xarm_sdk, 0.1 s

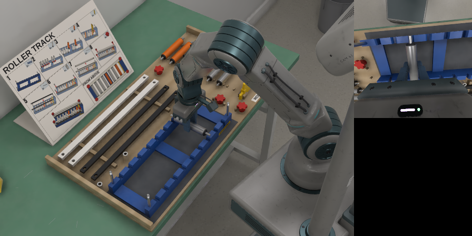R 434 110 898, 0 -1 -100, -20 98 -1, 24. Base. Camera -303 790 2088, 50 -42 -76, -68 -73 -4
arm.set_servo_cartesian([434.1, 110.1, 898.0, -179.7, 0.0, -168.4])
arm.set_gripper_position(184)
base.move(0.0, 0.0, 0.0)

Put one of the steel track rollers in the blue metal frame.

arm.set_servo_cartesian([435.1, 110.3, 890.9, -179.7, 0.0, -168.3])
arm.set_gripper_position(0)
base.move(0.1, 0.0, 0.0)
